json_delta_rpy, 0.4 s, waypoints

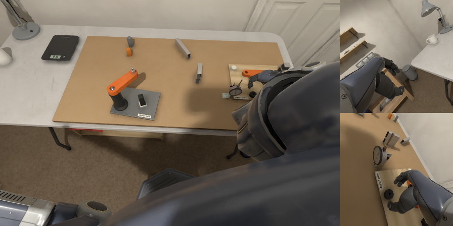R 300 -618 58, 0 0 -100, 97 24 0, 54, tips 15 12 124, 23 81 125, 6 81 126, -10 40 66, -22 39 60. L 471 484 232, 42 29 -86, -71 -49 -51, 40, tips 15 -19 125, 24 -74 125, 6 -74 126, -10 -40 66, -21 -39 59. Base. Head -27 63. Camera 89 -30 708, 40 -21 -89, -46 -89 0

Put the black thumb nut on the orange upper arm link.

{"right": {"position": {"x": 0.7, "y": 1.2, "z": -12.2}, "rotation": {"roll": -0.2, "pitch": -0.1, "yaw": 0.0}, "thumb": {"thumb_x": -0.1, "thumb_y": -0.3, "thumb_z": 0.0}, "index": {"index_x": 0.0, "index_y": 0.2, "index_z": 0.0}, "middle": {"middle_x": 0.0, "middle_y": -1.0, "middle_z": 0.0}, "ring": {"ring_x": 0.0, "ring_y": 0.1, "ring_z": -0.2}, "little": {"little_x": 0.4, "little_y": 0.1, "little_z": -0.6}}, "left": {"position": {"x": 0.0, "y": 0.2, "z": -0.2}, "rotation": {"roll": -0.1, "pitch": 0.0, "yaw": 0.0}, "thumb": {"thumb_x": 0.1, "thumb_y": -0.6, "thumb_z": 0.1}, "index": {"index_x": 0.0, "index_y": -0.1, "index_z": 0.0}, "middle": {"middle_x": 0.0, "middle_y": -0.1, "middle_z": 0.0}, "ring": {"ring_x": -0.1, "ring_y": -0.2, "ring_z": -0.4}, "little": {"little_x": -0.5, "little_y": 0.1, "little_z": -0.5}}, "base": {"forward": 0.1, "left": 0.0, "turn_left": 0.0}}
